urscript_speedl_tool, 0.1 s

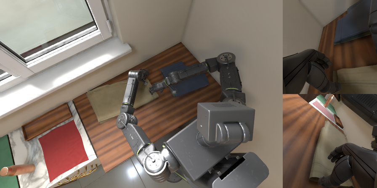R 56 1000 408, -11 99 -1, -98 -11 -15, 49, tips 13 8 105, 17 70 105, 4 70 105, -10 71 102, -23 69 93. L -22 1000 532, 0 100 0, -52 0 -86, 47, tips 13 -9 105, 17 -69 105, 3 -70 105, -10 -70 102, -23 -72 92. Base. Camera 1068, -5 93 37, 100 5 0

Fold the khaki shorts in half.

speedl(in_tool([0.006, 0.001, 0.006, 0.00, 0.00, 0.00]), a=5) # right
rq_move(99) # right
set_thumb([0.000, 0.000, 0.000]) # right
set_index([0.000, 0.000, 0.000]) # right
set_middle([0.000, 0.000, 0.000]) # right
set_ring([0.000, 0.000, 0.000]) # right
set_little([0.000, 0.000, 0.000]) # right
speedl(in_tool([0.000, 0.000, 0.000, 0.00, 0.00, 0.00]), a=5) # left
rq_move(103) # left
set_thumb([0.000, 0.000, 0.000]) # left
set_index([0.000, 0.000, 0.000]) # left
set_middle([0.000, 0.000, 0.000]) # left
set_ring([0.000, 0.000, 0.000]) # left
set_little([0.000, 0.000, 0.000]) # left
set_base([0.000, 0.000, 0.00])
